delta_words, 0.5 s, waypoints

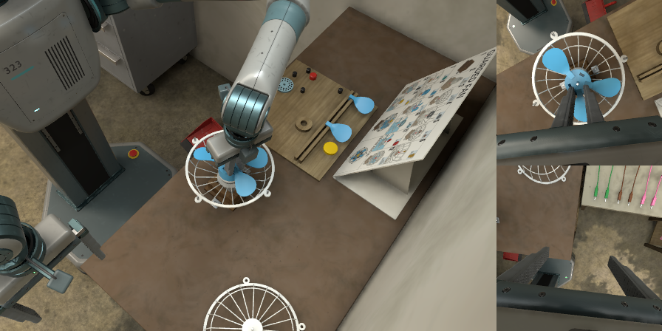R -296 716 164, 0 100 0, -63 0 -78, 128. L -8 811 454, -8 99 12, 84 0 54, 19. Base. Camera 952, 3 87 49, 100 -3 0

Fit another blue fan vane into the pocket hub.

R right 0 tipaway 0 L right 48 up 35 away 41 tipaway 1 ccw 3 B500500500
